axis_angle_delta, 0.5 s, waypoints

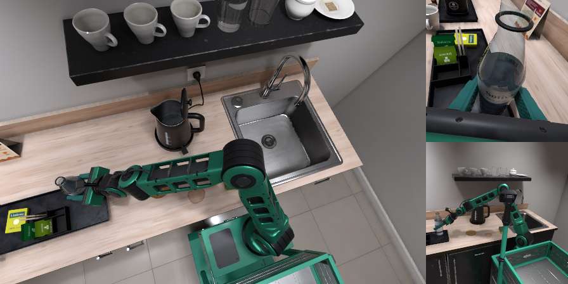R 655 621 81, 30 74 -60, 93 -37 1, 63. Camera 376 246 970, 32 -20 -92, -31 -95 10

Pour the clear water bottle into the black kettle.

position: -0.1 0.0 2.5; rotation: 0.43 0.90 0.00 0.2; gripper: 5.5
